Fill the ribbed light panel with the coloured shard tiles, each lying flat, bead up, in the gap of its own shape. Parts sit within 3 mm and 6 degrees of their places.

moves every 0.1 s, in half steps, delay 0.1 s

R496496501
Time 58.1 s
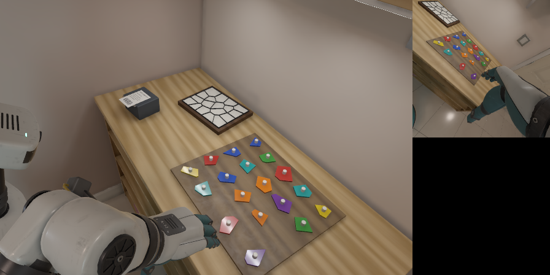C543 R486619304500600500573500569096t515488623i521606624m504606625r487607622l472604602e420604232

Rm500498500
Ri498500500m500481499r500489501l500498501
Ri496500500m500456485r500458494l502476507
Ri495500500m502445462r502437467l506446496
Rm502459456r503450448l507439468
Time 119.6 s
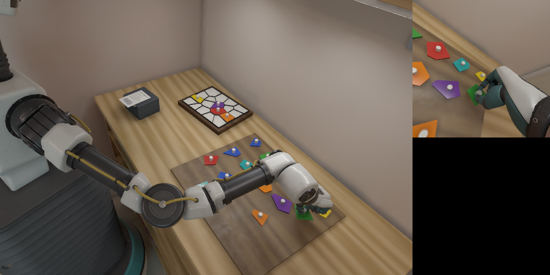C543 R574677368500600500588500547002t515534624i516559626m507543569r491540561l479539556e475638340

R453484628500478500500
R453494631501476502500
R453496631501476502500
R453496631500476500500
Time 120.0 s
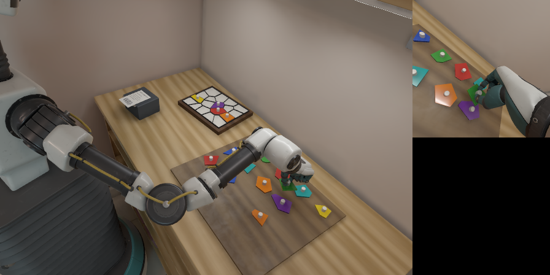C543 R565674396500600500579500561002t515534624i516559626m507543569r490541560l478540555e475647349

R452496630500476500500
R452496630500476500500
R455496630500476500500
R455498630500476500500
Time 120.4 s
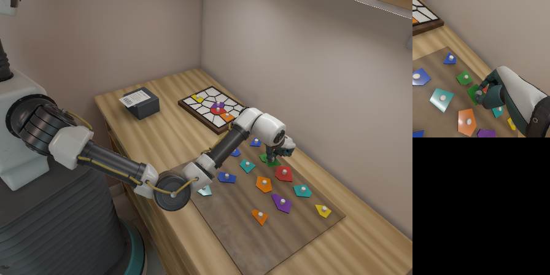C543 R557674418500600500570500572002t515534624i516559626m507543569r490541560l478540555e476654363

R455496630500476500500
R452496630502476499500
R453496628502478499500
R453498628500478500500
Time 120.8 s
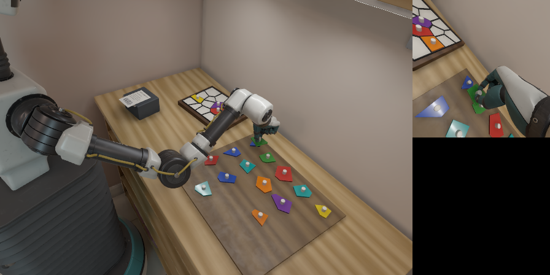C543 R548675446500600500556500583002t515534624i516559626m507543569r490541560l478540555e472659390

R453496631500476500500
R453496631500476500500
R455496630500476500500
R456496626502478499500
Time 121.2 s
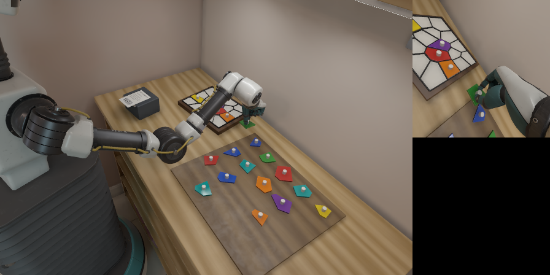C543 R540675472500600500542500591002t515534624i516559626m507543569r490541560l478540555e467653412

R456500616502478499500
R463506595502482499500
R473510569500488500500
R484512541500494500500
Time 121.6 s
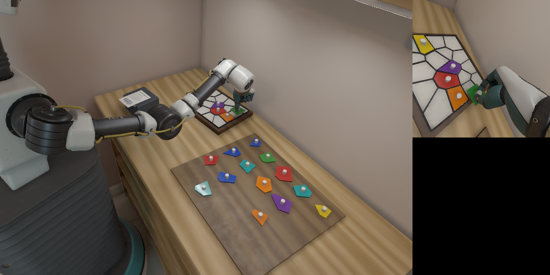C543 R533676491500600500530500595002t515534624i516559626m507543569r490541560l478540555e463644425

R491508517
R495504504
R496500498502500499500
hold
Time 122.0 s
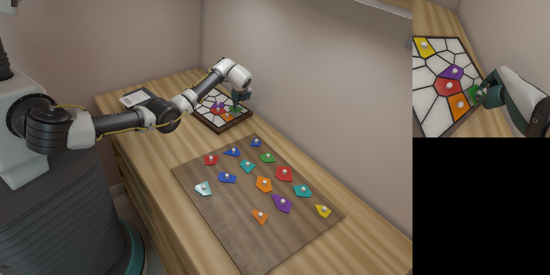C543 R532678494500600500529500596002t515534624i516559626m507543569r490541560l478540555e462642426

hold
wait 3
R498494497
R499494496
hold
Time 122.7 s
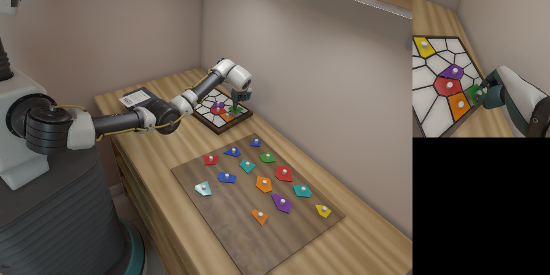C543 R533678494500600500529500596002t515534624i516559626m507543569r490541560l478540555e463643426

hold
hold
R497508500
R497518500
R496522501
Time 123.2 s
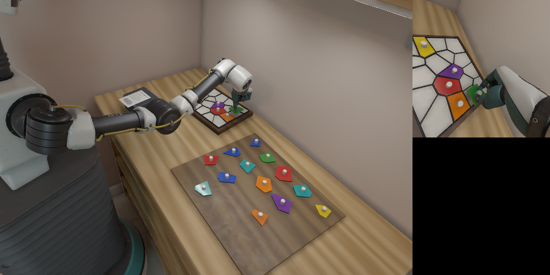C543 R533679494500600500529500596002t515534624i516559626m507543569r490541560l478540555e463643426

R494516499
R496510498
R496506498t501504499i500496499
Rt500501500i500499500
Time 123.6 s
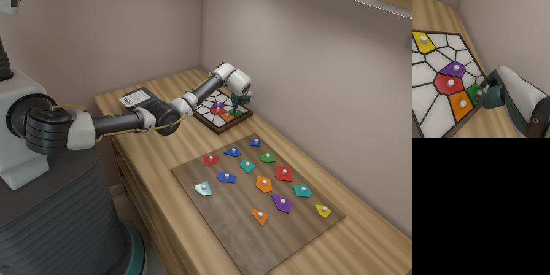C543 R533683494500600500529500596002t515534624i516559626m507543569r490541560l478540555e462644426

R496500498t500499500i500501500
Rt500497500i500503500
hold
hold
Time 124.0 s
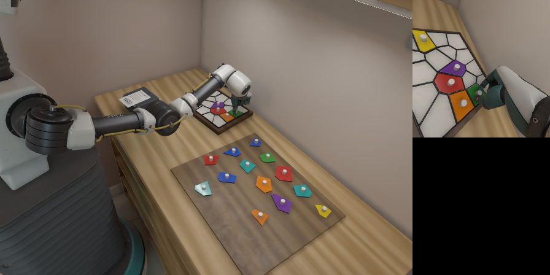C543 R533684494500600500529500596005t515532625i516561626m507543569r490541560l478540555e462644426

Rm500500502r500500502l500500502
Rr500499503l501499503
R497488500t500497500i500504500m500500502r500498503
R497472500m499500502r500499503l501499503
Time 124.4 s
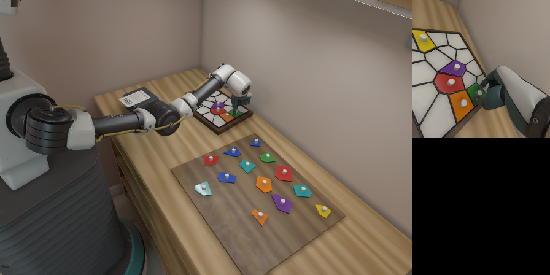C543 R533684494500600500529500596007t515531624i516562626m507543570r490540563l478540557e462644426

R498462484m499500502
R500460454499494498500i499501500m500500502
R503472416500488500500m500500502r500501501
R507482385500484500500
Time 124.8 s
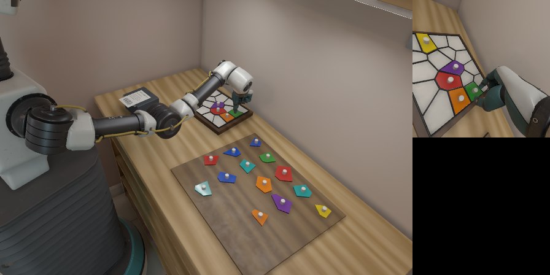C543 R533678489501600500527500596011t515528624i515566626m506543573r490540565l479539559e463645424

R509492369500482500500r500500501
R509494363498480501500
R509496363500480503500
R509496363500480503500
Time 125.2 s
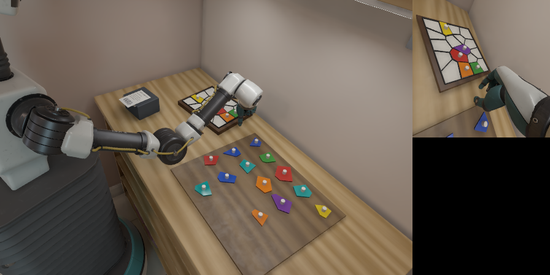C543 R535677464501600500516500599011t515528624i515566626m506543574r490540566l479539560e469656406

R511496362500480500500
R509496363500480500500
R509496363500480500500
R509496363500480503500
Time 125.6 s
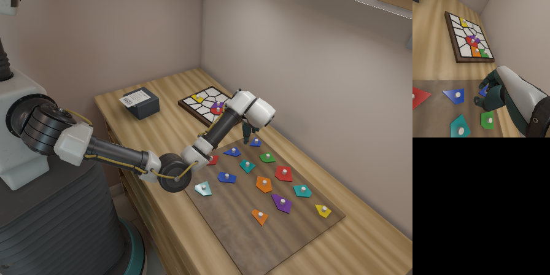C543 R538677438501600500502500600011t515528624i515566626m506543574r490540566l479539560e474658381

R510494365500480503500
R510496365501480502500
R509496363500480500500
R509496363500480500500
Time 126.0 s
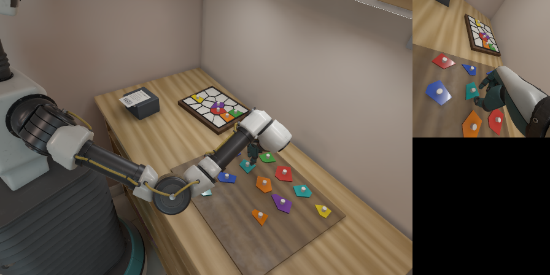C543 R541677408500600500487500599011t515528624i515566626m506543574r490540566l479539560e476646351

R509494366500480500500
R508494364500480500500
R506500368500482500500
R505510377500482500500
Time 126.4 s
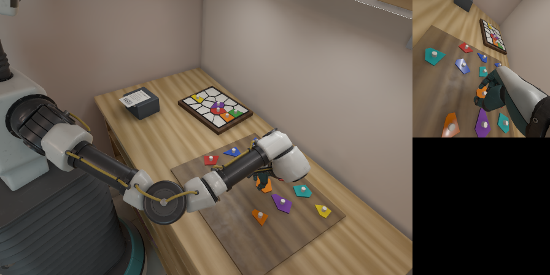C543 R543677382501600500474500597011t515528624i515566626m506543574r490540566l479539560e476635340

R503520404498486501500
R499530434498490501500
R497528467498494501500
R494518487
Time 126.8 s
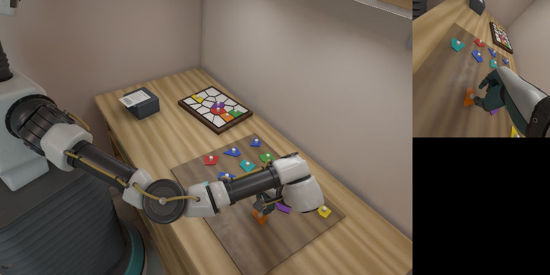C543 R544682367500600500467500594011t515528624i515566626m506543574r490540566l479539560e476635341

R495506497
hold
hold
R493496501
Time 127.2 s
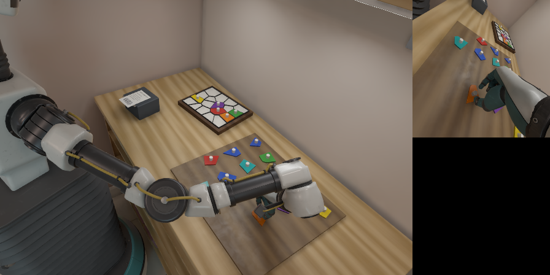C543 R545683367500600500467500594011t515528624i515566626m506543574r490540566l479539560e477636342

hold
hold
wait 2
R493496501
R491496502
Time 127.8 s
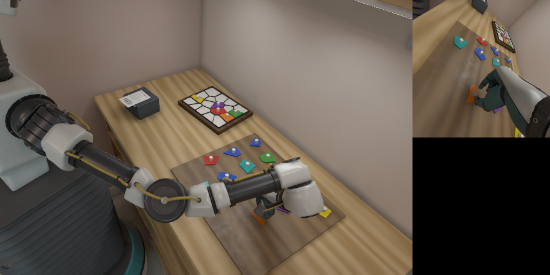C543 R544683367500600500467500594011t515528624i515566626m506543574r490540566l479539560e477636342

hold
hold
hold
R492508499
R492520499t500505500i501493500
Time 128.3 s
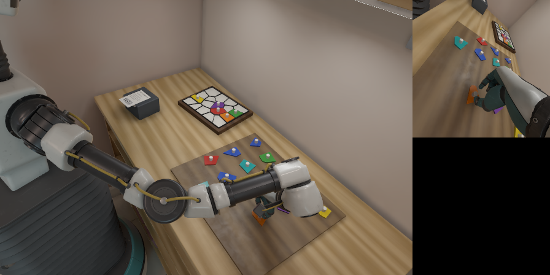C543 R544683367500600500467500594011t515528624i515566626m506543574r490540566l479539560e476636342

R492524499
R493514501t500505500i501493500
R493504501t500505500i501493500
Rt500501500i500498500
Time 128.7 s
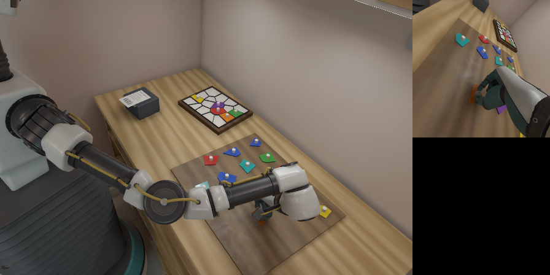C543 R544688367500600500467500594004t515533625i516559626m506543574r490540566l479539560e476637342

R494498499t500504499i500495498m500500499r500500499l500500499
Rm500500497r500500497l500500498
Rt500507498i501493498l500500497
Rm500500497r500500497
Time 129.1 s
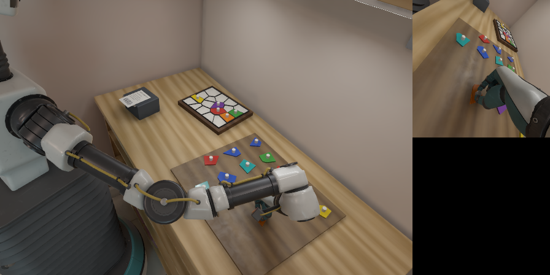C543 R544688367500600500467500594002t515533625i516558626m506543573r490540565l479539559e476637342

hold
R493490501i501493498m500500498r500501498l501501498
R493476501
R494454499
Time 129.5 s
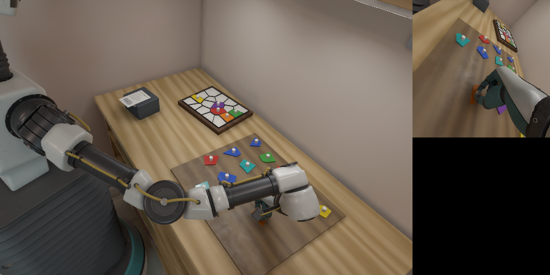C543 R544687367500600500467500594002t515534625i516557626m506544570r490540562l479540556e476637342

R494430499
R493420501
R493428501
R493452498
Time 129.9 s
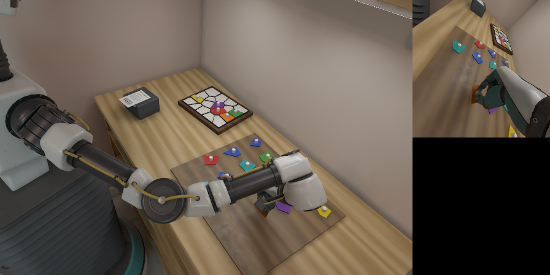C543 R544675367500600500467500594002t515534625i516557626m506544569r490541561l479540555e476633340

R494476499
hold
hold
hold
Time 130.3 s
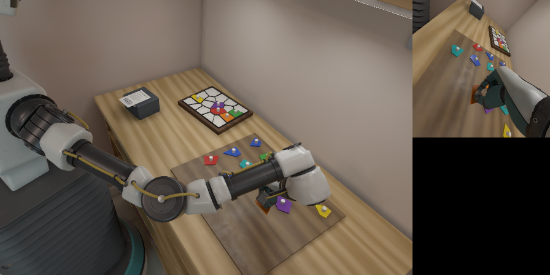C543 R544671367500600500467500594002t515534625i516557626m506544569r490541561l479540555e477631340

B499501501
B495508508
B487519521
B480530531
B478532534
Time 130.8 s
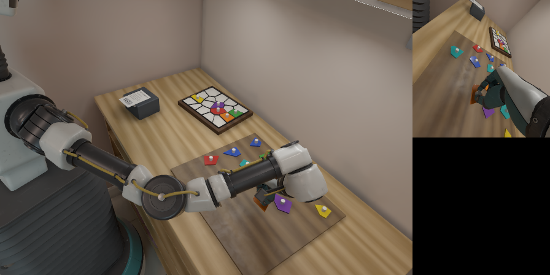C543 R542673372499600500464500593002t515534625i516557626m506544569r490541561l479540555e474631343

R483490498500500497500 B483526527
B491513514
hold
hold
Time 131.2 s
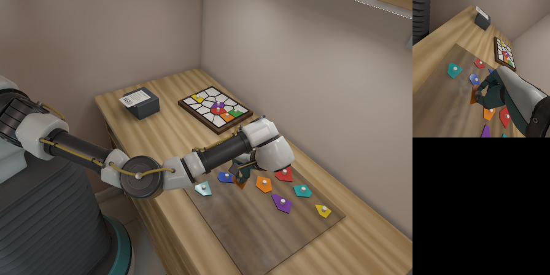C543 R526670387501600500457501590002t515534625i516557626m506544569r490541561l479540555e464631352

R504500502
hold
hold
hold
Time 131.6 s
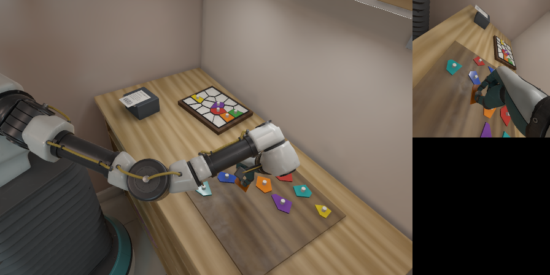C543 R530672387500600500457500590002t515534625i516557626m506544569r490541561l479540555e465631352

hold
hold
hold
Rt502506498m500500499r500501499
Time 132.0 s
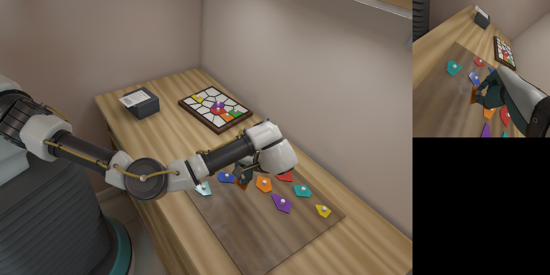C543 R529671387500600500457500590002t515534625i516557626m506544569r490541561l479540555e465631352

R494496502
R493496521500508500500
R493496543500516500500
R493496572500526500500
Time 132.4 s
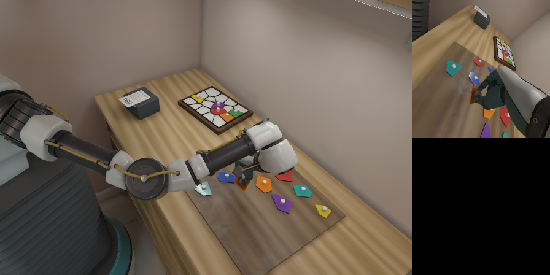C543 R529671389500600500460500592002t516533624i516557626m506544568r490541560l479540555e464631352

R492496593500534500500
R491496614500540500500
R489496625502546499500
R485496634502550499500
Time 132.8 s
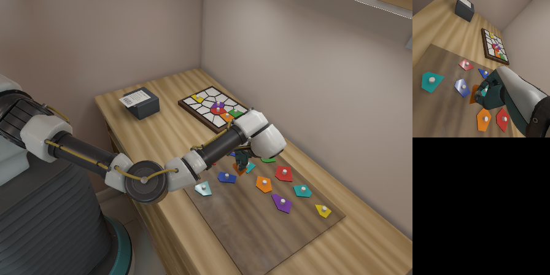C543 R528671405500600499478501598002t516533624i516557626m506544568r490541560l479540555e464634352

R483498633502552499500
R478496634502552499500
R475496634502554499500
R472496629499554498500t500506499
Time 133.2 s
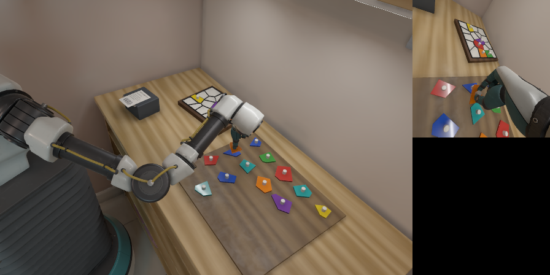C543 R525671434500600500516500599002t516533624i516557626m506544568r490541560l479540555e463650367

R468498624499554498500
R463496618499552498500
R461496612500552500500
R457496607500552500500
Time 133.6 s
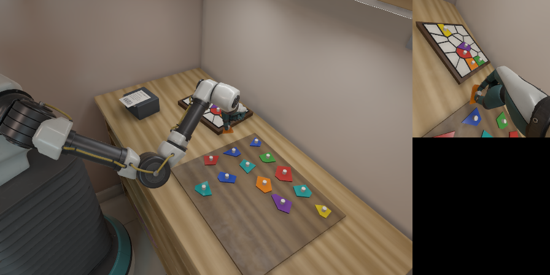C543 R519671458500600500549500587002t515533625i516557626m506544568r490541560l479540555e455663394

R453498606499554498500
R445500602499554498500
R438498602499556498500
R430498601499560498500
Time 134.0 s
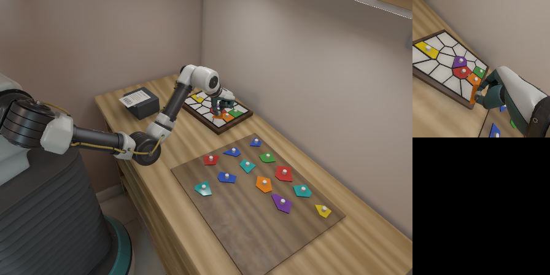C543 R512671476499600501574500567002t515533625i516557626m506544568r490541560l479540555e444666415

R422498602497564500500
R419504594497562500500
R420512583499558498500
R437524559498544497500
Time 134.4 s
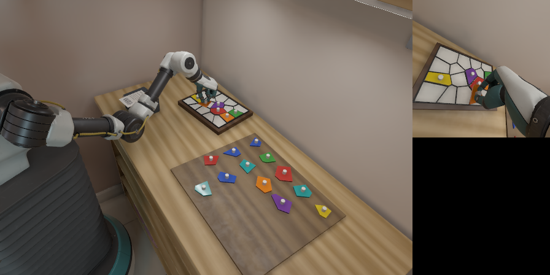C543 R498672496499600500595501532002t515533625i516557626m506544568r490541560l479540555e427662437

R459530535499530498500
R480524513
R492514503
hold
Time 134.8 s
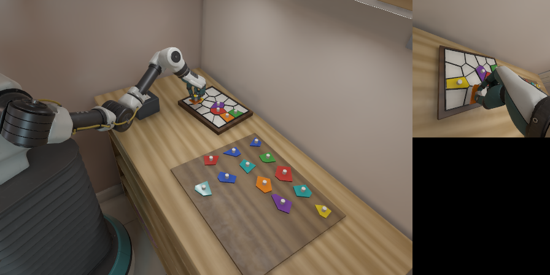C543 R489677505500600500600500510002t515533625i516557626m506544568r490541560l479540555e418660444

hold
hold
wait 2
R500496497
hold
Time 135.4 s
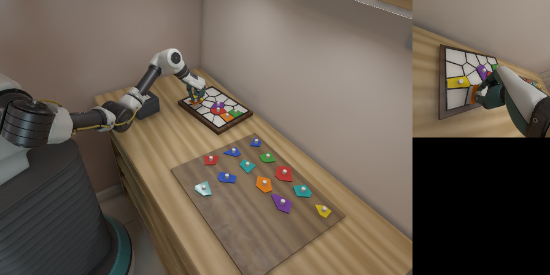C543 R489678505500600500600500510002t515533625i516557626m506544568r490541560l479540555e418660444

hold
hold
R500508500
R501520502
R500524500
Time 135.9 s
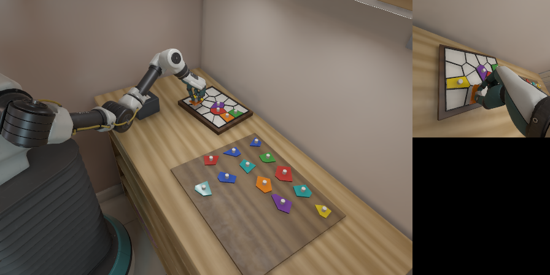C543 R489679505500600500600500510002t515533625i516557626m506544568r490541560l479540555e418660444

R498516501
R497510500
R497506500t500505499i501495499
R496504498t500502500i500499500
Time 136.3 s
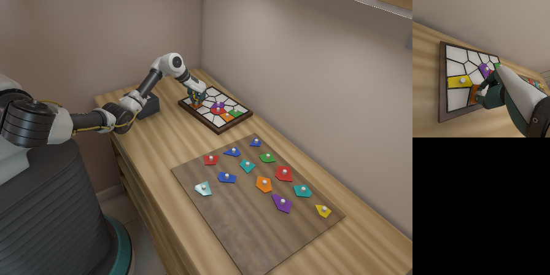C543 R490683505500600500600500510003t515533625i516557626m506544568r490541560l479540555e418661443

Rt500499500i500502500
R499500498t500497500i499504500
Rt500496500i499505500
hold
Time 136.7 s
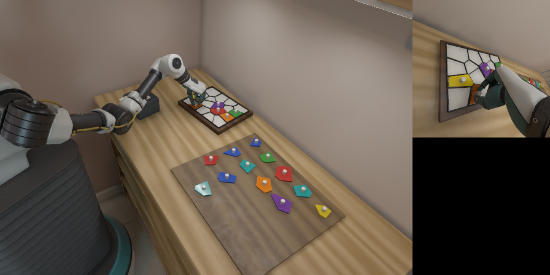C543 R490684505500600500600500510006t515530625i516559626m506544568r490541560l479540555e418661443

R497496500t500500499i500504500m500500501r500500501l500500501
Rt500502499i500502499m500500502r500499503l500500502
Rm500499503r500498503
Rt500502500m500499503r500499503l500500502
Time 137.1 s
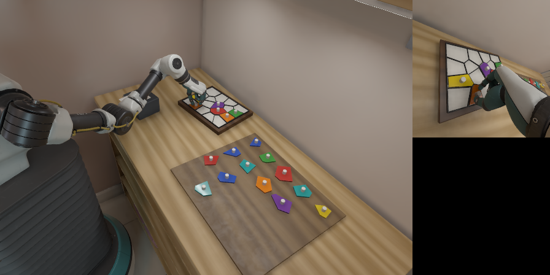C543 R490684505500600500600500510009t515530624i516563625m506544570r490541562l479540556e418661443

R496496501i499500500m500500502l500500502
Rm500500502r500500502
Rm500501502
Ri500499500r500500501l500499501
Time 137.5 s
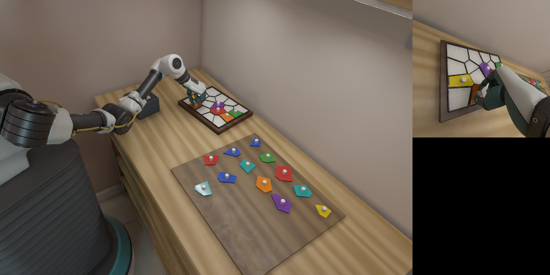C543 R489684505500600500600500510007t515531625i515563625m506543572r490540565l479540558e418661443

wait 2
R499480498t500497500i500503500
R502466499500496500500
R521458494502482499500
R543466487500464500500
